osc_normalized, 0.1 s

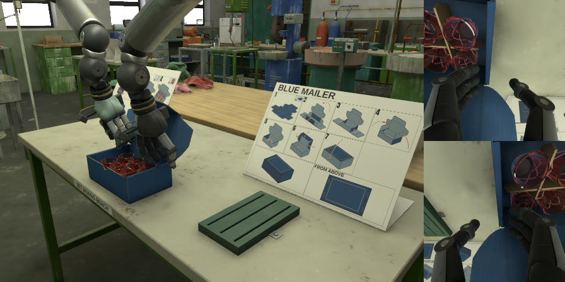R 454 -136 875, 26 -7 -96, 1 100 -7, 54, tips 0 -37 145, 23 35 147, 0 35 147, -23 35 146. L 450 98 878, 25 7 -97, -4 100 6, 55, tips 0 37 145, 23 -36 147, 0 -36 147, -23 -35 147. Base. Camera -26 -822 1220, 65 68 -33, 72 -69 -1

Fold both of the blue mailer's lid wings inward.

[0.049, 0.003, 0.000, 0.000, 0.000, 0.000, 0.14, 0.000, 0.000, 0.000, 0.000, 0.000, 0.000, 0.000, 0.000, 0.000, 0.000, 0.000, 0.000, 0.046, 0.003, 0.003, 0.000, 0.000, 0.000, 0.12, 0.000, 0.000, 0.000, 0.000, 0.000, 0.000, 0.000, 0.000, 0.000, 0.000, 0.000, 0.000, 0.000, 0.000, 0.000]
